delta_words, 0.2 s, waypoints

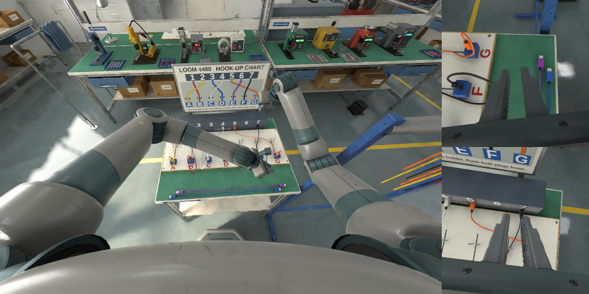R 230 533 633, -3 87 50, 100 0 6, 19. L 249 672 341, 66 73 16, 26 -2 -96, 19. Base. Head 0 54. Camera 1595, 0 82 58, 100 0 0

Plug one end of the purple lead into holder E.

R right 0 L right 45 down 40 near 29 tipaway 1 cw 8 tipright 1 B500500500 E500500
